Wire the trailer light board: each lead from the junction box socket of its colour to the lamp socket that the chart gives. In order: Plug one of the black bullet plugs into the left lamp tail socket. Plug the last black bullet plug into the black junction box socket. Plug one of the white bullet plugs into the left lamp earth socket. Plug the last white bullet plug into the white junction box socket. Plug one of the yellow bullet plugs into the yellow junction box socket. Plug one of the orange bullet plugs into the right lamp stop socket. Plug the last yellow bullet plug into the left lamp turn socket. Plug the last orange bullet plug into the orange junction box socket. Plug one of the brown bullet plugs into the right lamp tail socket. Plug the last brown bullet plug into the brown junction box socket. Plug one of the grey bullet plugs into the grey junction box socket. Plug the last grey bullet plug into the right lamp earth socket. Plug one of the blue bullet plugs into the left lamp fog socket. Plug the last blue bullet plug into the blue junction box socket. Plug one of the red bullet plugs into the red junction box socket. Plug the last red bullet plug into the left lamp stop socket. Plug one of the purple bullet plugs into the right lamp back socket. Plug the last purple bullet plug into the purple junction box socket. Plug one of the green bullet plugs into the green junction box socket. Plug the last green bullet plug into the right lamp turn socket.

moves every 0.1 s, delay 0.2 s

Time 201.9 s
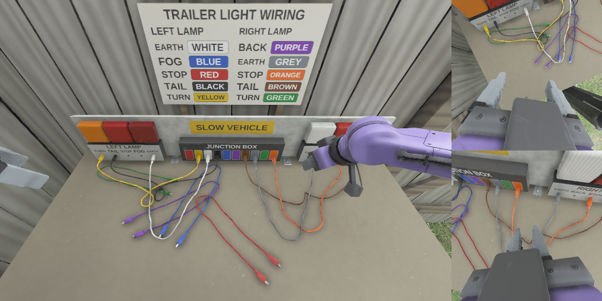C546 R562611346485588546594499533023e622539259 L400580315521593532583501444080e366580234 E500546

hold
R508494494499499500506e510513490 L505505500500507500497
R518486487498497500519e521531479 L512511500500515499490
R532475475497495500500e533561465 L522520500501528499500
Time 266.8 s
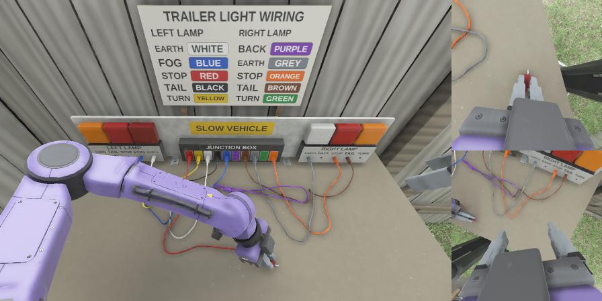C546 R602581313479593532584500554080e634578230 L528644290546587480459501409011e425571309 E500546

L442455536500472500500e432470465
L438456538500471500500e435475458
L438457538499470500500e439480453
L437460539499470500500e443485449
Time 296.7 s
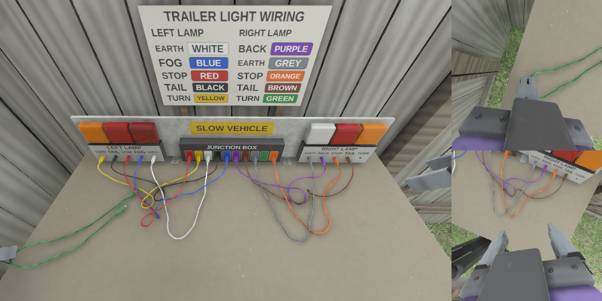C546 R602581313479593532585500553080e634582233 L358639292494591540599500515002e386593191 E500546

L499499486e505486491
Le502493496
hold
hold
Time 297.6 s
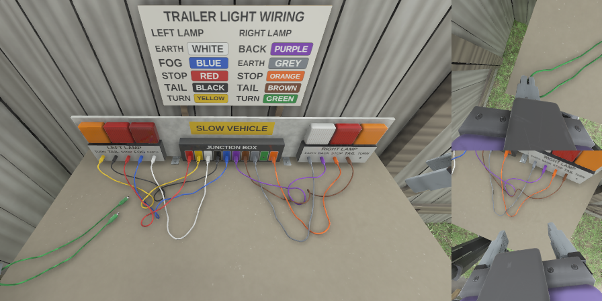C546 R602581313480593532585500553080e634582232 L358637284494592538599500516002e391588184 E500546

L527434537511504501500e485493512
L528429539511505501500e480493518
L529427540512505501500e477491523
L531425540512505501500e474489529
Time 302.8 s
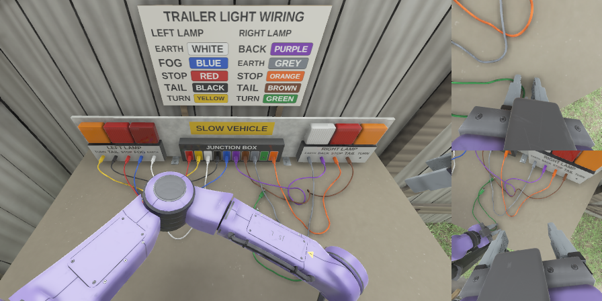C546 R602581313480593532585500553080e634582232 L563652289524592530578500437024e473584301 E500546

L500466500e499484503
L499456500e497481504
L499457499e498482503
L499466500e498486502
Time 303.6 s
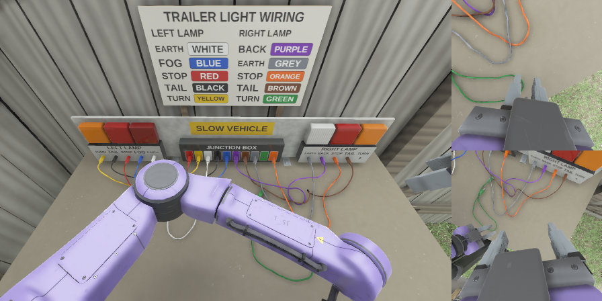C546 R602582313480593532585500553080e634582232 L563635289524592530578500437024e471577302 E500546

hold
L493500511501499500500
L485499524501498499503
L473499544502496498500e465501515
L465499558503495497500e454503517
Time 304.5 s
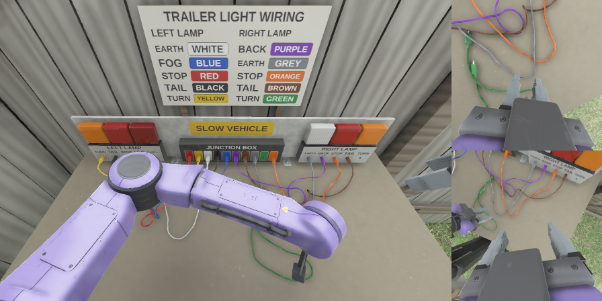C546 R602582313479593532585500553080e634582232 L551634309525590535581500442030e458577307 E500546

L458510568504495497500e456509503
L461513564504495498500e462511500
L468515551504496499500e472510499
L477511537503497499500e480510498
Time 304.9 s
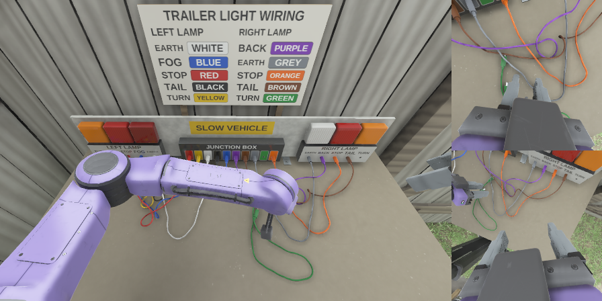C546 R602581313479593532585500553080e634581233 L538636331526588540585499447030e442579310 E500546

L487507520e490505499
Le495504499
hold
hold
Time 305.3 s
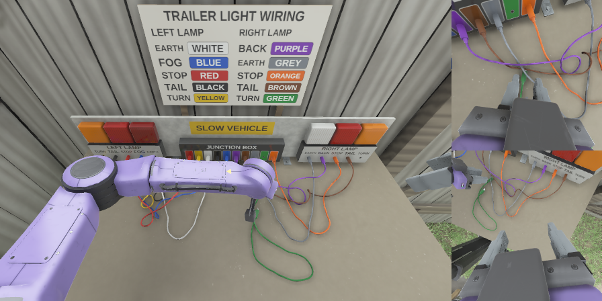C546 R602581313479593532585500553080e634581232 L530639343525586544586500450030e434582310 E500546

hold
hold
L500507501500500500495
L500515502500501500491
L500525504
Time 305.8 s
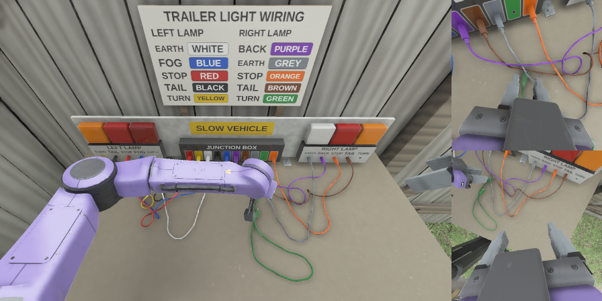C546 R602581313480593532585500553080e634581232 L530640344525586544586500450030e433583310 E500546

L501530506500502500500
L502528506
L502522505e504512498
L502512503e502510498
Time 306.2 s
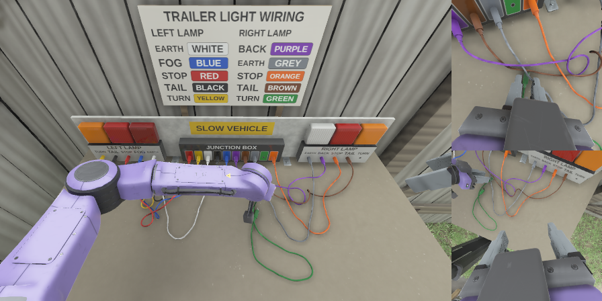C546 R602581313480593532585500553080e634581232 L530646345525586544586500449021e434585309 E500546

L501506501500500500479e501505499
Le500504499
hold
hold
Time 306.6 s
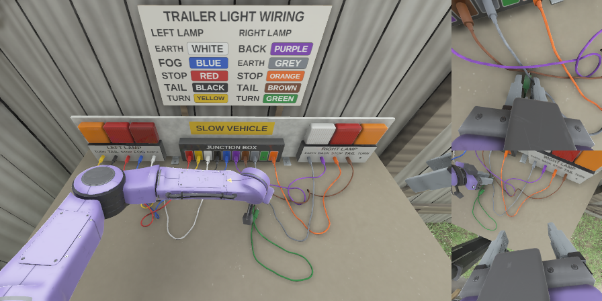C546 R602581313479593532585500553080e634581232 L531652346526586543585500448013e435589309 E500546

L499500500
L497498496
L495496492
L492489486
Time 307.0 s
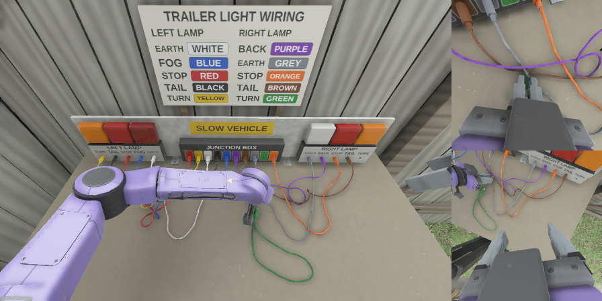C546 R602581313480593532585500553080e634581232 L531652346526586543585500448011e435589309 E500546

L490481485
L492470489499498498500
L497463497498495496500e492483502
L504464511496488492500e500487502
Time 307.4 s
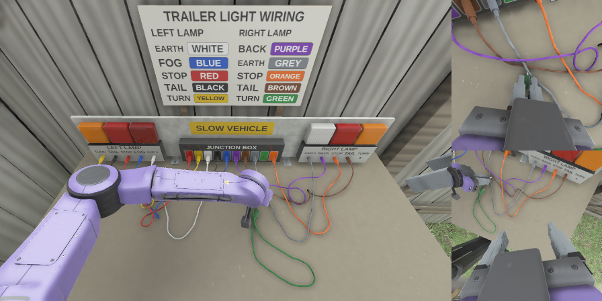C546 R602581313479593532585501553080e634581232 L529649343526586543586500448011e432587309 E500546

L511471524494482487500e504495501
L516481537493475481500e511503501
L519490545493471477500e514509500
L518498547494471477500e516514499
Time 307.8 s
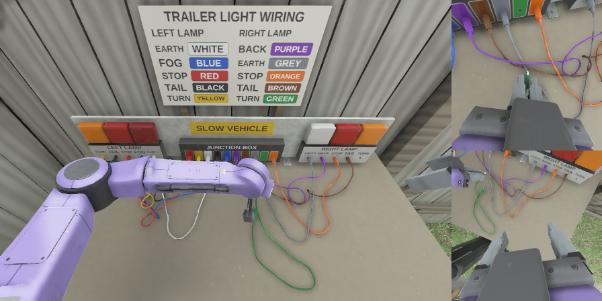C546 R602581313480593532585500553080e634582233 L529638344528586543590492457011e431583310 E500546

L516504546496475479500e517516498
L511510542498481485500e516516497
L507513536500488490500
L504513528501493494500
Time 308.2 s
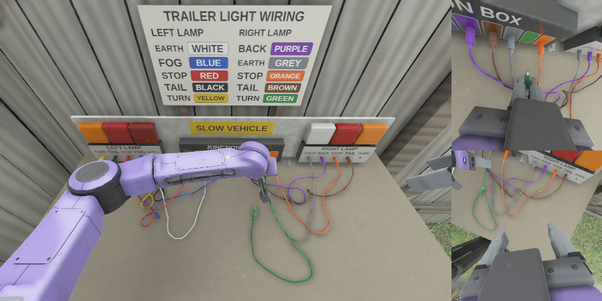C546 R602581313480593532585500553080e634581232 L535636359534582546594468488011e436586309 E500546

L501511519501497497500
L500507510
hold
hold
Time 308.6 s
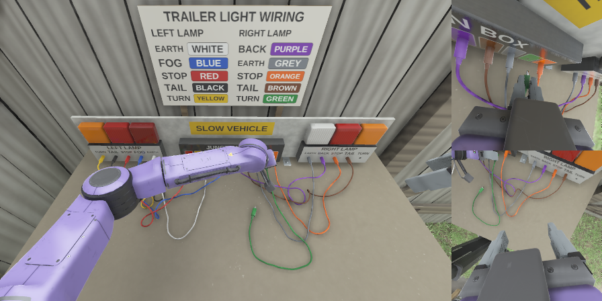C546 R602581313480593532585500553080e634582232 L537640369536579550591459499011e440590308 E500546

hold
L499501504
L499501508
L499501511499500501500
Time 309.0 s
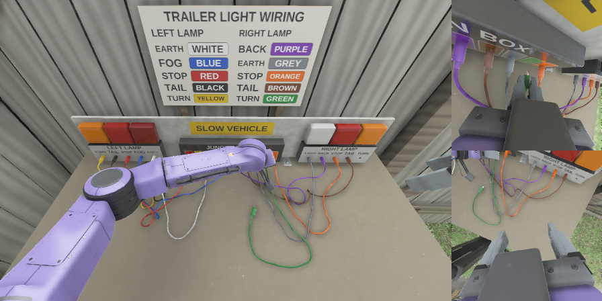C546 R602581313479593532585500553080e634582232 L537641370536579550591459499011e441590308 E500546

L499501512
L500501511
L500500510
L500500507
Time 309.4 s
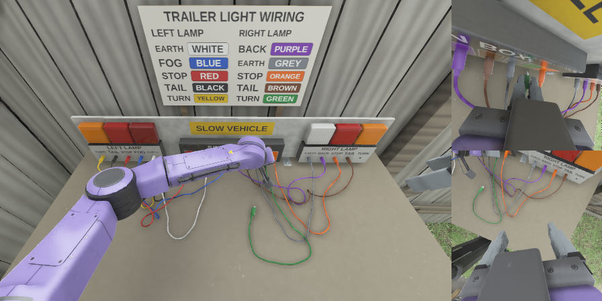C546 R602581313480593532585500553080e634582232 L537641373536579550591460499011e442590308 E500546

hold
hold
hold
hold
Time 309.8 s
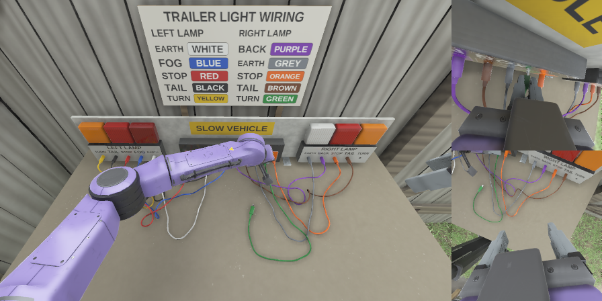C546 R602581313480593532585500553080e634582233 L537642375535580549592460499011e444589309 E500546

L499500506502499500500
L499500510
L500500516503499500500e506503498
L499500519504499500500
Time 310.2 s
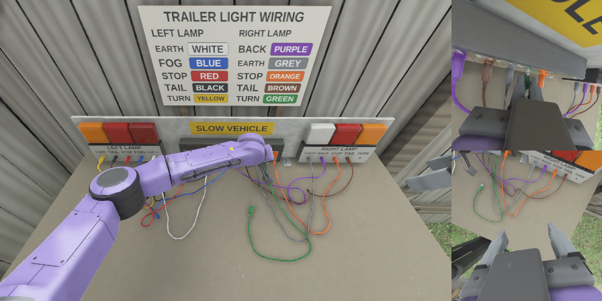C546 R602581313479593532585500553080e634582233 L537642375536580549592460499011e444589309 E500546

L499500519
L499501514
L499501508502499499500
L500501502500499499500
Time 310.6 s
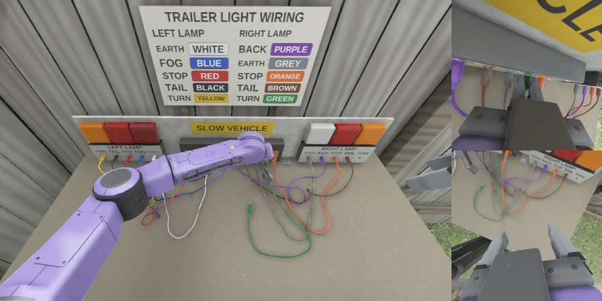C546 R602581313480593532585500553080e634582234 L537641378535579550592460498012e446590309 E500546

L500501500
L500501500500500500500
hold
hold
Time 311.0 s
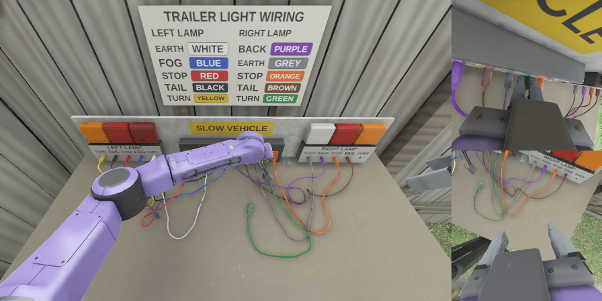C546 R602581313479593532585500553080e634581233 L537641377536579550591460499011e444590309 E500546

hold
hold
L500501500500500500512
hold
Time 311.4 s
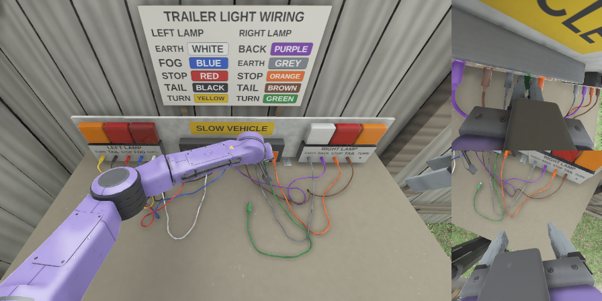C546 R602581313480593532585500553080e634581233 L537641377536579550591460499011e444589309 E500546

L500500500
hold
L500496498
L500489494
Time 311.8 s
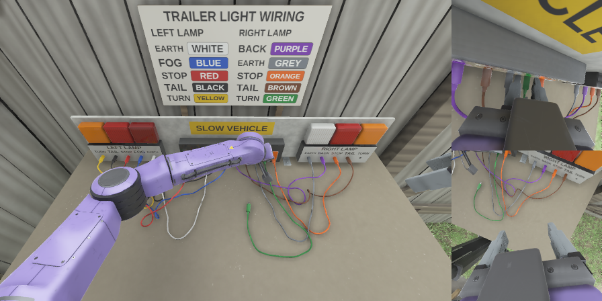C546 R602581313479593532585500553080e634581232 L537641377536579550592460499023e444590308 E500546

R495503502500501500495 L496479487e486493502
R487509506501504500500 L488469479499502501500e476489503
R472518511501508501491 L472465474499504503506e460486502
R457528517502512501500 L454465471499506504500e444483499
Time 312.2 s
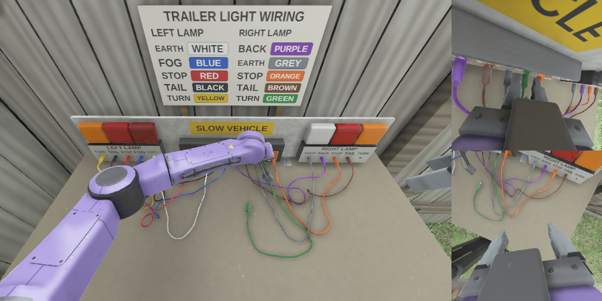C546 R602581313480593532585500553075e634581232 L537639375536579550591460499023e443588309 E500546

R445535523502514501491 L438468470498508505505e433483494
R439540528503516501500 L429471469498509506500e429483488
R435541533503516501491 L425472468498510507505e428483481
R433543536504517502500 L424472468498510508500e430482475
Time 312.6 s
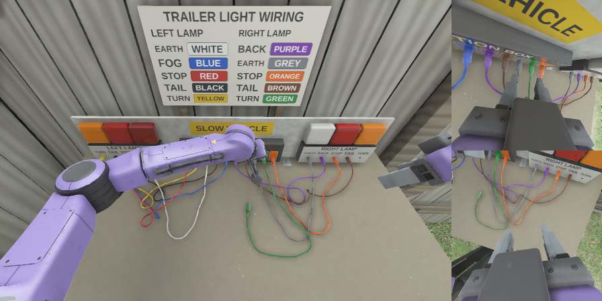C546 R591589318483592535590501543057e634580234 L525628367536580548593462494034e427584309 E500546

R430546535504517502491 L424472468498510508505e433483469
R425550530504517501500 L424473468498510508500
R422553520504516501491e465449579 L424472468498510508505e440485458
R421555509504516501500e453458583 L424473468499510508500e443486453
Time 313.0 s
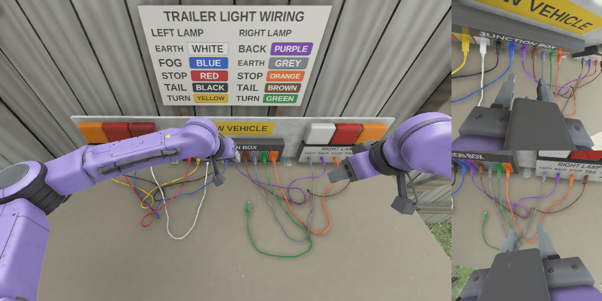C546 R570603330489591540597500525039e633566247 L501618357534584543594469484044e404578302 E500546

R423555499504516502500e442470582 L424472468499510508505e447488448
R427553492504516502500e431478579 L424472468499510508500e452489443
R433550489504516501500e424488572 L424472468499510507505e457490440
R438547490504516501500e422496563 L424472468499510507500e462492436
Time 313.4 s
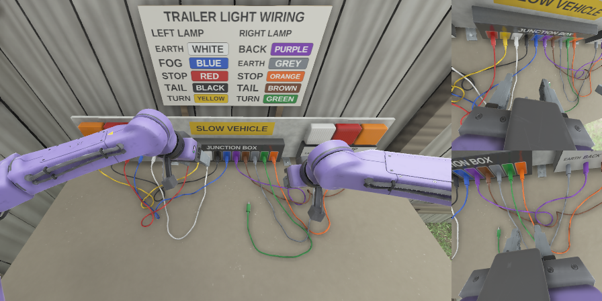C546 R546620335498589545600499507030e620551273 L477610347532587538594477474054e385574287 E500546

R449539491504514501500e429503549 L424472469499509508506
R462528492503511501500e445505533 L424472469500509508500
R478517493502507501500 L424472469500509508505
L425472468500510507500
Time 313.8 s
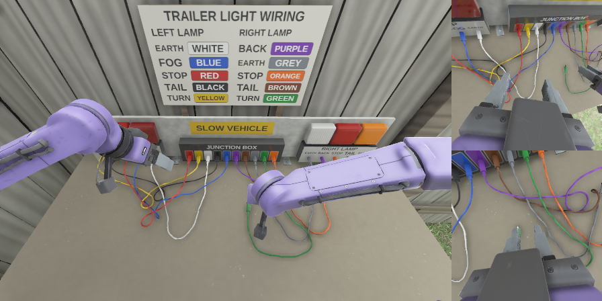C546 R525635332506587548599500489030e596547295 L452600337529589535592484464065e372571267 E500546

R497503498 L425471468500510507505
R499501500500500500500 L424471469500510508500
L428473471500509507504
L434475474500508507500
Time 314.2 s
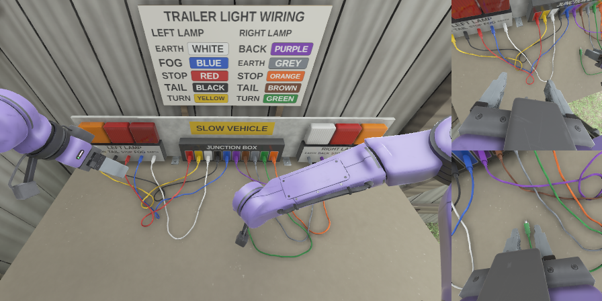C546 R520640330508587549599501483030e587549300 L428591327525591533589492455075e366570246 E500546

L447480478500506505500
L461485484500505504500
L476491490
hold
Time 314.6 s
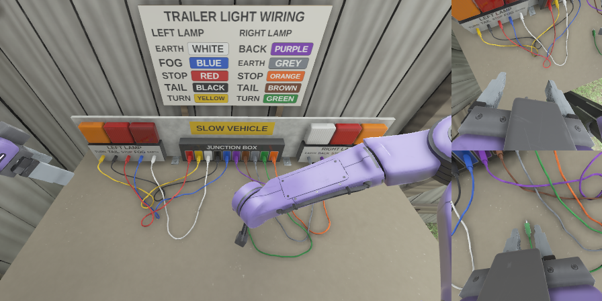C546 R519640330508587549599500483030e587549300 L406583318522592531585498447079e366572233 E500546

L495499499500500501500
hold
hold
hold
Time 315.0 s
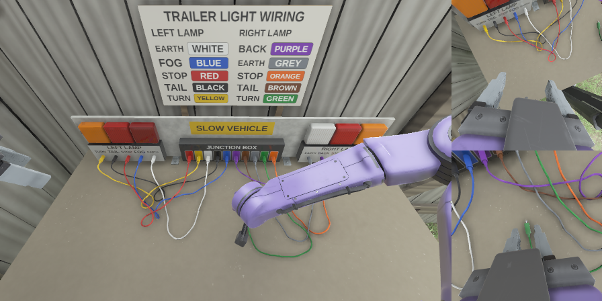C546 R519640330508587549599500483030e587549300 L400581316521593531583500445079e366572230 E500546

R500505500
R500513501
R500523502
R499530503500499500500 L500500500
R499528503e494520508
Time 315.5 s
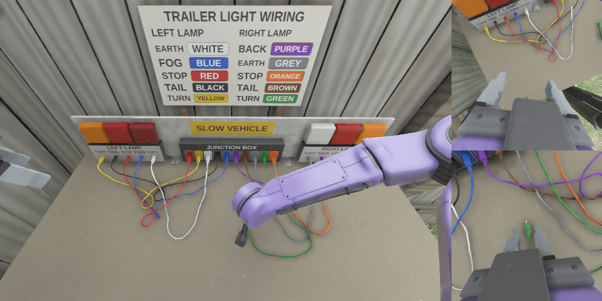C546 R519641331508587549599500483030e586549301 L400581316520593531583500445079e366572230 E500546

R499523503
R500513501
R500506500500500500470
hold
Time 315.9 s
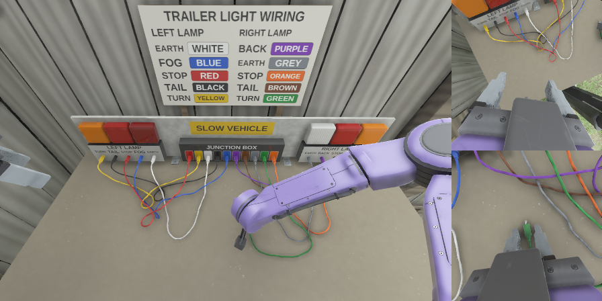C546 R519650331508587549599500484030e584555303 L400581316520593531583500445079e366572230 E500546

hold
R500500500
hold
hold
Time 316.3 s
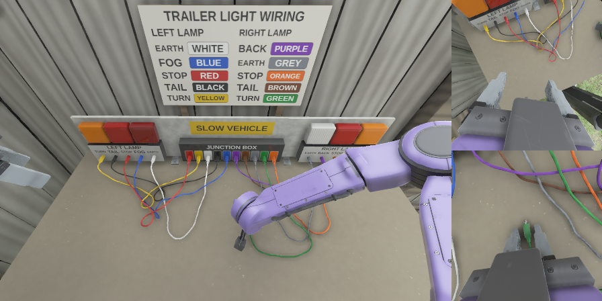C546 R519652332508587549599500484030e584556303 L400581316520593531583500445079e366572230 E500546

R500499500
R500491500
R502480501
R510465503
R520455506500499500500e531476479
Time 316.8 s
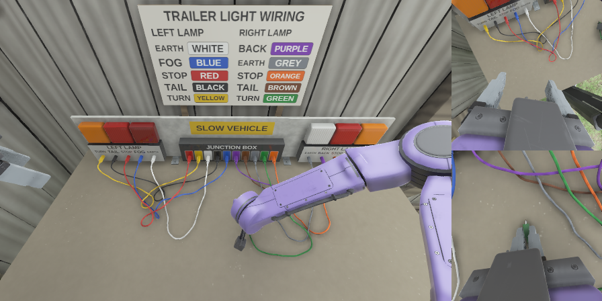C546 R519651332508587549599500484011e584556303 L400581316520593531583500445079e366572230 E500546

R537450510e550478468
R551451513500498500500e563484457
R562453516500498500500e568493448
R567455517500498500500e567501442
